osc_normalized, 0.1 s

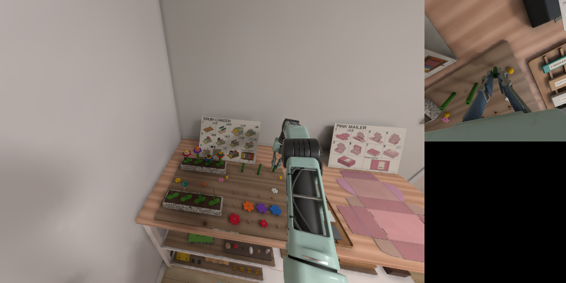R 712 -78 89, 0 1 -100, -17 -98 -1, 13. Base. Camera 6 155 719, 79 19 -58, 24 -97 0

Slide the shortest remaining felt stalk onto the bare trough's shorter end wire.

[-0.037, 0.060, 0.108, 0.000, 0.000, 0.000, 0.87, 0.000, 0.000, 0.000]
